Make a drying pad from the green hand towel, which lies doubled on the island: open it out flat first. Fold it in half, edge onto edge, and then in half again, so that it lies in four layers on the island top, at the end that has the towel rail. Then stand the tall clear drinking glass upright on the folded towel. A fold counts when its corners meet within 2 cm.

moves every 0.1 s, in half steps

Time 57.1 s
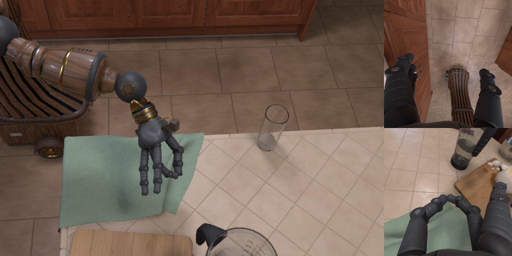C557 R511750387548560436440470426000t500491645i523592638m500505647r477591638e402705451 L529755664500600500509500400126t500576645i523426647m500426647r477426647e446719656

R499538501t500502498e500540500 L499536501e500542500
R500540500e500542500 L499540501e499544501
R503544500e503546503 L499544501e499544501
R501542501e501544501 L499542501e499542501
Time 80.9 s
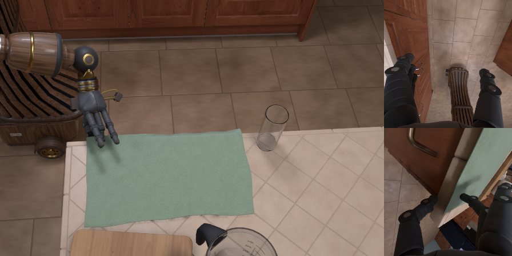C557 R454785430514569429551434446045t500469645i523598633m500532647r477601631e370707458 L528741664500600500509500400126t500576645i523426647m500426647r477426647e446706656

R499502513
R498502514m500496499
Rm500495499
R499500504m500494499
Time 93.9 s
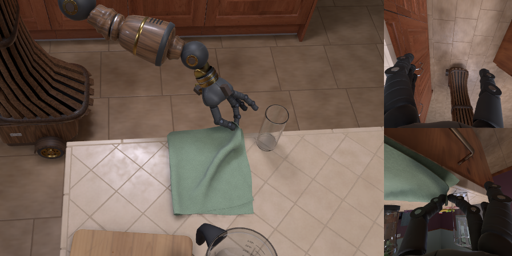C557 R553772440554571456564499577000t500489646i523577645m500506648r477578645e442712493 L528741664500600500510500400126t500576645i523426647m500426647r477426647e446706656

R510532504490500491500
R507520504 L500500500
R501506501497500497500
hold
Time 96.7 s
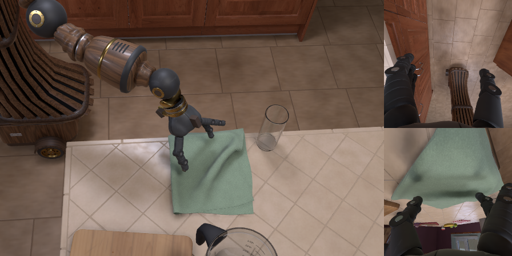C557 R526770415541587472557500582111t500436645i523601631m500565647r477603629e427707471 L528741664500600500509500400126t500576645i523426647m500426647r477426647e446706656

R499498499
R500498500t500499500
hold
R503500503 L497500503
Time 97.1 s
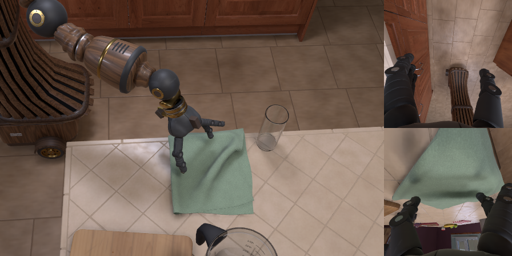C557 R526769415541587472557500582115t500433645i523601631m500565647r477603629e427707471 L529741664500600500509500400126t500576645i523426647m500426647r477426647e447706656

R504518501 L499500501
R504540501
R504546501
R503536500
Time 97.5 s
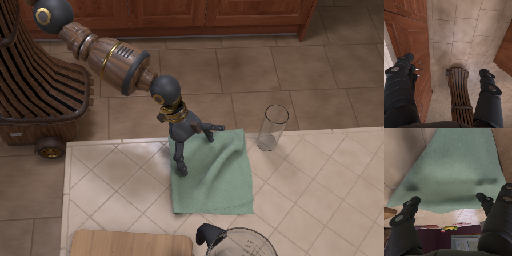C557 R527776415541587472557500582115t500433645i523601631m500565647r477603629e432706474 L529741664500600500510500400126t500576645i523426647m500426647r477426647e447706656

R500524500
R494518497 L496498499
R476512491503498503500
R457510485505494507500 L499498499
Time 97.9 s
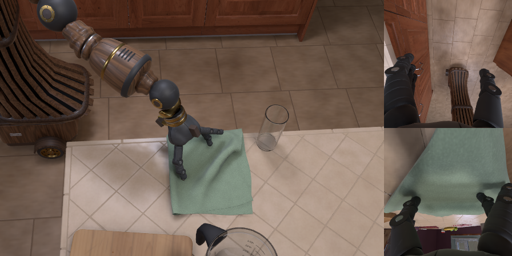C557 R525779414540587472556500583115t500433645i523601631m500566646r477603629e433706475 L528741664500600500509500400126t500576645i523426647m500426647r477426647e446706656

R448510483506494508500 L501500499
R444510487508496510500m500498501
R439510490509498511500m500497501
R433510491511500512500 L500498500
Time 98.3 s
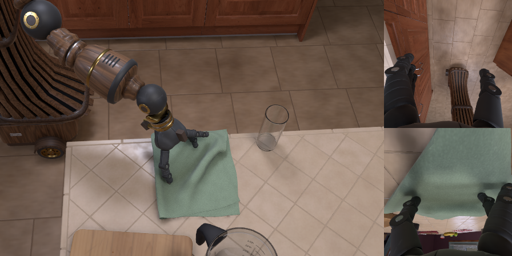C557 R515779411536590477553501585117t500433645i523601631m500568646r477603629e422707469 L528741664500600500510500400126t500576645i523426647m500426647r477426647e446706656

R432510492511500512500m500496502
R433510491509498514500m500496502
R432510489511500515500m500495501 L503500494
R433510491511500515500m500496501 L501500496
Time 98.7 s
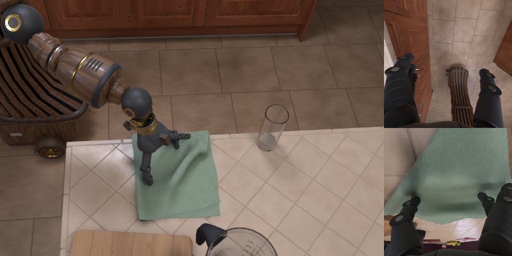C557 R501779410528594482553500585117t500433645i523601631m500568646r477603629e413706462 L529741664500600500510500400126t500576645i523426647m500426647r477426647e447706656

R434510492511500515500t500504501i500501499m500492502r500499501
R434510492511500515500t500507502i500497502m500489503r500495504 L499498499
R433510491511500515500i500494505r500493506 L501498496
R434512489511500515500t500504501i500495504m500493502r500494505
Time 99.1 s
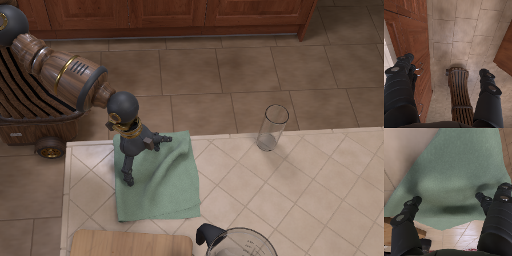C557 R488779408518598489552500585110t500436646i523596635m500564647r477599632e406702457 L528741665500600500509500400126t500576645i523426647m500426647r477426647e446706656

R436512490511500515500m500496501r500494505
R436514493511500515500t500501500m500497501
R440514494511500515500t500500499i500503498m500498500r500499501
R450512495509500514500i500504497m500498500r500502498
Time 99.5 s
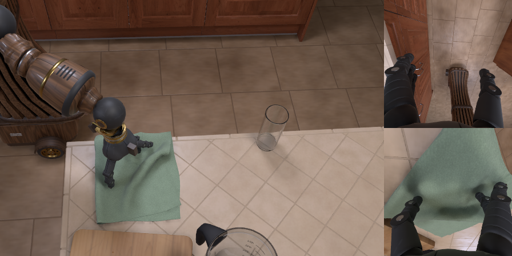C557 R475779406509599495552500585110t500436646i523593637m500565647r477594637e401698453 L528741664500600500509500400126t500576645i523426647m500426647r477426647e446706656

R470512497i500505496m500498500r500504497 L501500499
Ri500504497r500504497 L501500499
Ri500504497r500505496
Ri500504497r500504497
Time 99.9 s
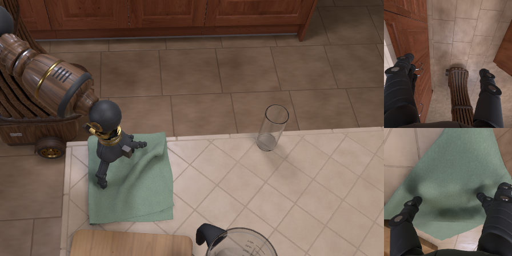C557 R472779405506600496552500585112t500436645i523597634m500566646r477597634e400697453 L528741664500600500509500400126t500576645i523426647m500426647r477426647e447706656

R494510503i500503497m500497501r500503497
R496488502t500500501
R494462500501502501500t500501501m500496501
R503438500503520500500t500508502i500499501m500486503r500503498
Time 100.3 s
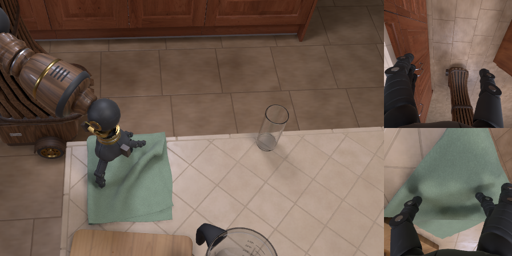C557 R471776405505600497553500585110t500436645i523600631m500564647r477597634e397694451 L529741663500600500509500400126t500576645i523426647m500426647r477426647e446706656

R514430505504544498500t500518502i500494504m500472502r500501499 L497498503
R526436504507566498500t500502499i500503498m500498499r500506495
R531448504508582497500t500498498m500503497
R531458501508590497500t500496498m500508498
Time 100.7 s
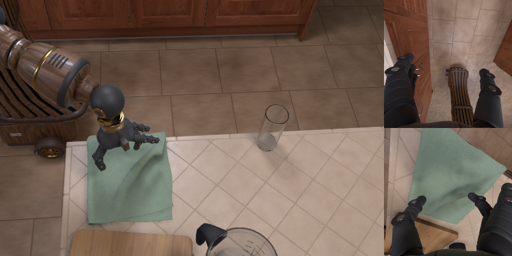C557 R476762406506600499585495552091t500443646i523602630m500552648r477601630e399687448 L528741664500600500510500400126t500576645i523426647m500426647r477426647e446706656

R528462499510592498500t500501499
R528462499510592498500t500508500i500499500m500489500r500499500 L499498499
R527460500510592498500t500503500i500501499m500500499r500500499
R526460502511592499500i500503497m500502500r500501499 L500500500
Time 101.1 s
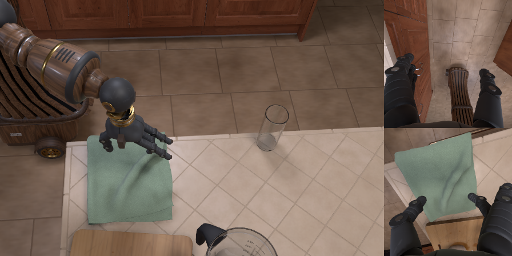C557 R482754406508600502599493484084t500446645i523599632m500548647r477601630e405688450 L528741664500600500509500400126t500576645i523426647m500426647r477426647e447706656

R527460500510592501500i500503497
R530462500510588501500t500499500i500504497
R527464500510582501500m500501500
R517472499507562501500i500503498
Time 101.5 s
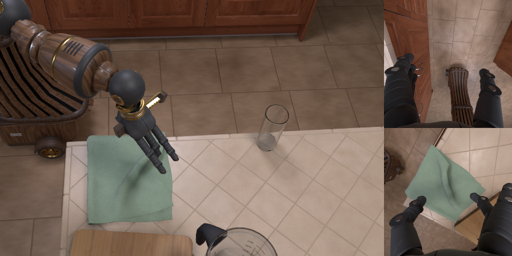C557 R489746406509599505568497427090t500445645i523602630m500553647r477603628e413688452 L528741664500600500510500400126t500576645i523426647m500426647r477426647e446706656

R508482500504538501500 L500498500
R504494498503518500500 L500500500
R501498499
R500500500500500500500
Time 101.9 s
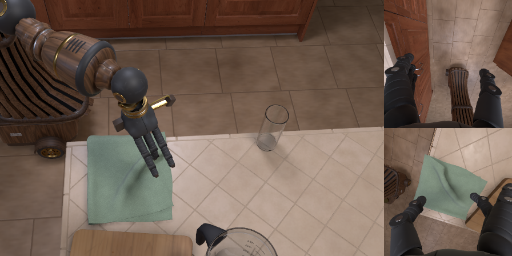C557 R490743406510599506553500415090t500445645i523602630m500553647r477603629e415687453 L529741664500600500509500400126t500576645i523426647m500426647r477426647e446706656

hold
R499500501500500500500
R499504501 L499504501
R501516501e501518501 L499518501e499518501
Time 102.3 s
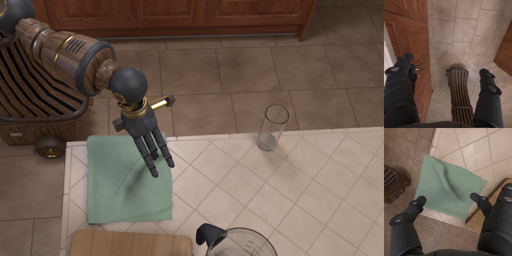C557 R490744406509599505553500415090t500445645i523602630m500553647r477603629e415687453 L529741664500600500509500400126t500576645i523426647m500426647r477426647e446706656

R501534501e503536503 L499534501e500534500
R501546501e501544501 L500546500e500544500
R501550499e501544501 L503550500e500544500
R496546499e499544499 L499544499e499544499
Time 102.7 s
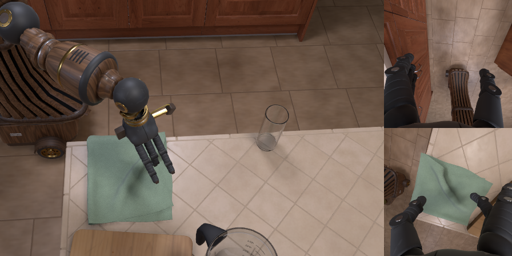C557 R490754406509599505553500415090t500445645i523602630m500553647r477603629e415696453 L529751664500600500509500400126t500576645i523426647m500426647r477426647e446715656

R497540500e500542500 L496538499e500544500
R501538501e504542501 L497540503e499542501
R503538503e504542501 L500542503e499540501
R503540503e501540501 L501542501e499540501
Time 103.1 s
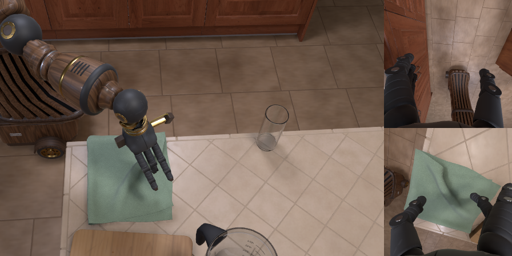C557 R490763406510599506553500415090t500445645i523602630m500553647r477603629e415706453 L528760664500600500510500400126t500576645i523426647m500426647r477426647e446724656

R501538501e501540501 L500538500e500540500
R499536499e500540500 L497534500e501540501
R496526499e497536497 L497524500e503538500
R496512499e494520495 L500512497e503522500
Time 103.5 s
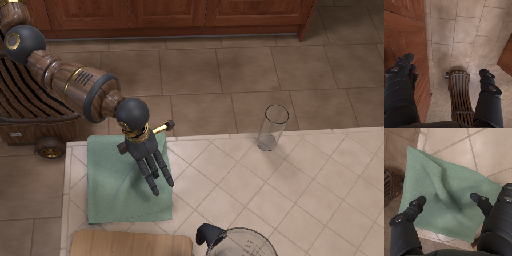C557 R491770406509599506553500415090t500445645i523602630m500553647r477603629e415714453 L528768664500600500510500400126t500576645i523426647m500426647r477426647e446733656

L501502499
hold
hold
hold
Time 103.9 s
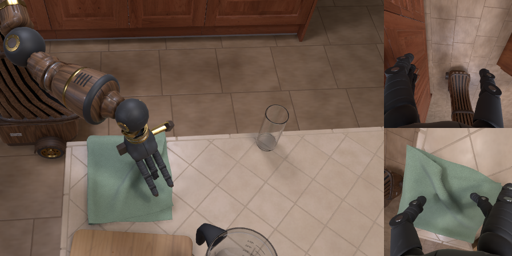C557 R490771406509599505553500415090t500445645i523602630m500553647r477603629e415715453 L529768664500600500509500400126t500576645i523426647m500426647r477426647e447734656

R497520497500492500500t500501500m500498500
R494540495500484500500t500503500i500500499m500496500r500499501
R494538495501486501500t500501500i500501499m500499500
R496526496499490501500t500504500i500501499m500495500r500499501
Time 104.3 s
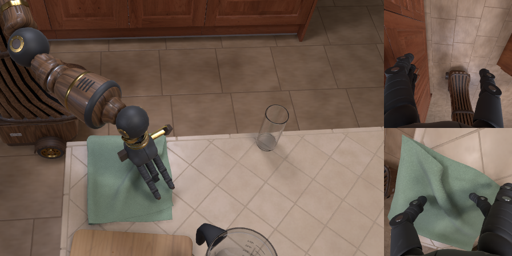C557 R490777406508599507560500420087t500446645i523600632m500551647r477603629e417717455 L528768664500600500510500400126t500576645i523426647m500426647r477426647e446734656

R497520497t500500499i500504496m500501500 L501500499
R497516497t500499500i500503497
Rt500499500i500503497
Rt500497500i500502498m500506500r500501499
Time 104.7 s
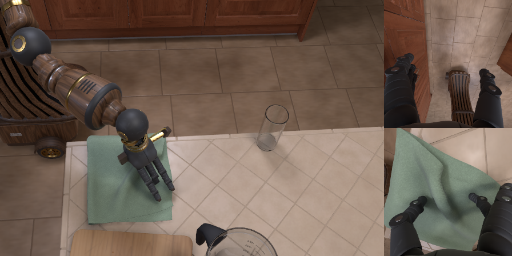C557 R489779405509599506562499422086t500447645i523600631m500550647r477602630e418718455 L528768664500600500509500400126t500576645i523426647m500426647r477426647e447733656

R500508497t500496500m500506500
R503508494t500496500m500506500
R504508496t500494500m500508500
R507508498m500507500
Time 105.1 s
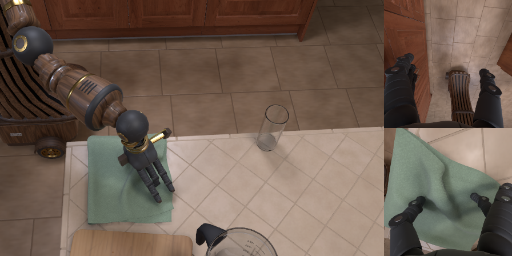C557 R490779404509599506562499421094t500443645i523599632m500555647r477603629e419717456 L528768664500600500509500400126t500576645i523426647m500426647r477426647e446734656

R506508497t500492499m500511499
R504508496t500494499m500508499
R504508496t500491499m500512499
R500508494t500493499m500508499
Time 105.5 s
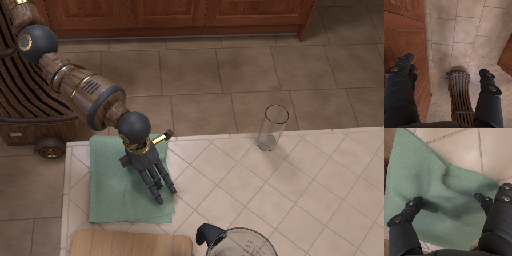C557 R491779403508599506562499421108t500437644i523599632m500563646r477603629e422717457 L529768664500600500509500400126t500576645i523426647m500426647r477426647e446734656

R500508494t500490499m500511499 L500498497
R506506497m500507499 L500500500
R508506497t500492499m500508499 L501500501
R508506497
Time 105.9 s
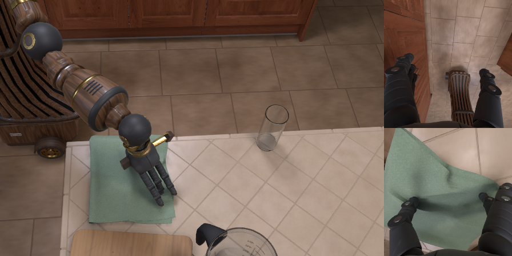C557 R491780402508599506562500421125t500428644i523599632m500571646r477603629e425715458 L528768664500600500510500400126t500576645i523426647m500426647r477426647e446734656

R507506495t500496500m500508499
R504504496t500499501m500505500
Rt500502502m500503500
R499506499t500503502m500500501
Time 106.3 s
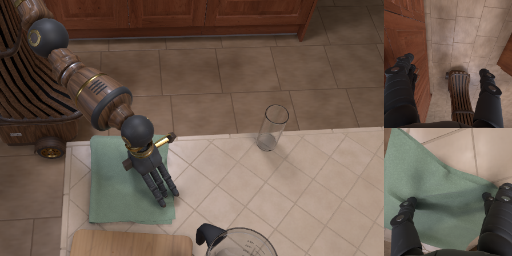C557 R493780402508599506562500422126t500425644i523599632m500577646r477603629e429713460 L528768664500600500510500400126t500576645i523426647m500426647r477426647e446734656

R497506497t500504502m500498500
Rt500505502m500493502r500499501
Rt500508503i500501499m500487504r500495504
Rt500511503i500497503m500484505r500494505 L500498497
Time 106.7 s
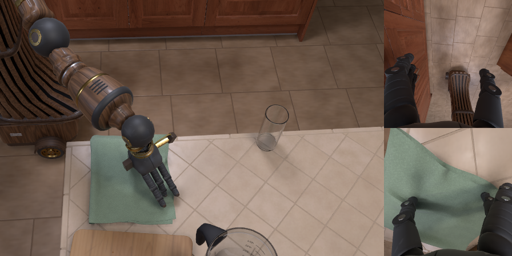C557 R493779401508600506562500422126t500427645i523599632m500574646r477602630e429713460 L528768665500600500510500400126t500576645i523426647m500426647r477426647e446734656

R499508501i500494505r500494505
R500510500t500507502i500493505r500494505
Rt500504501i500494504m500493502r500494505
Rt500502500m500496501r500493505
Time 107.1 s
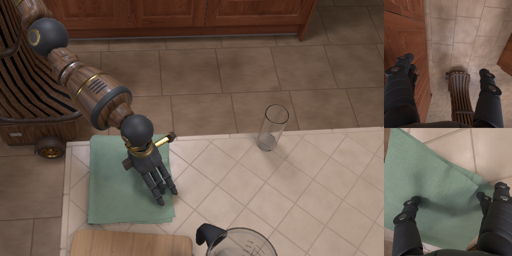C557 R493779401509599506562499421117t500432647i523591638m500567649r477594636e429713459 L528768664500600500509500400126t500576645i523426647m500426647r477426647e447733656

R497512500t500501500i500497502m500499500
R497510500i500498501m500498500r500499500
R500494500503506500500t500510502i500499500m500485503r500500499
R503474503501510499500t500520503m500469504r500499501
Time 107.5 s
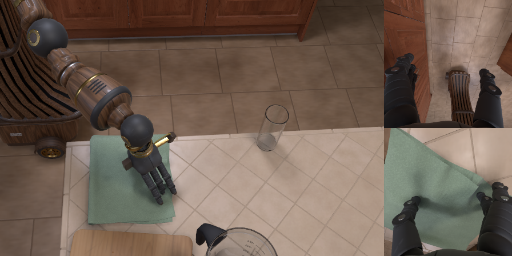C557 R493778401509599506561500421112t500434647i523588640m500564649r477590639e428713459 L529768664500600500510500400126t500576645i523426647m500426647r477426647e447734656

R510470507501524493500t500526502i500496502m500461501r500494503
R513478512502538489500t500521500i500493504m500470498r500493504
R521490519505546486500t500486496i500507496m500523495r500506496
R521496516504532490500t500488497i500516489m500514496r500516489
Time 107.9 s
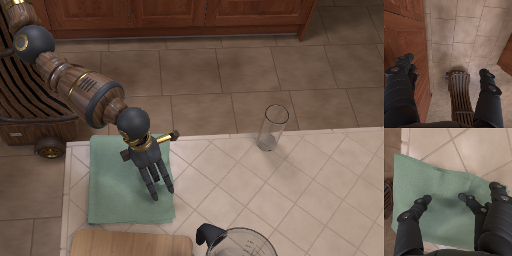C557 R495774403517598504538497408063t500453649i523586641m500534650r477586641e420716456 L528768664500600500509500400126t500576645i523426647m500426647r477426647e447734656

R513502509t500493496i500514490m500519496
R506502503501502499500t500493498i500509492m500514498r500510492
R500500500t500492499i500505496m500515499
hold
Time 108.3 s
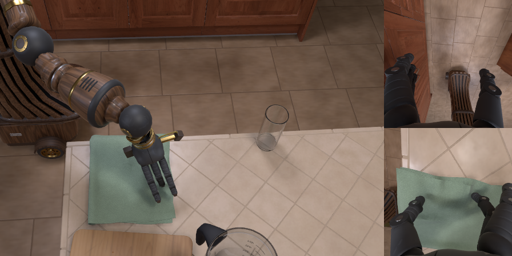C557 R498774405519598504533498406100t500440646i523601630m500558647r477602630e419716455 L529768664500600500510500400126t500576645i523426647m500426647r477426647e447734656

R497498500
R499500499
Rt500501500m500499500
R506502497501512496500t500500499m500499500
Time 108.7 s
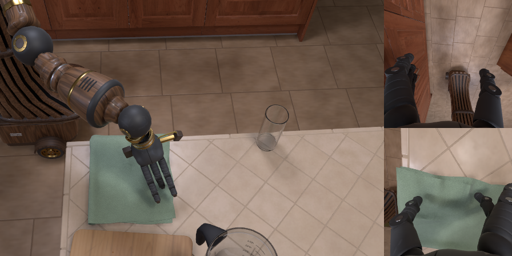C557 R498774405520598504533498406107t500437645i523603629m500562647r477603629e419716455 L529768664500600500510500400126t500576645i523426647m500426647r477426647e447734656

R514506491505532488500m500500499
R515512489506534487500m500501500
R511518491505524488500m500501500
R506522497503514494500
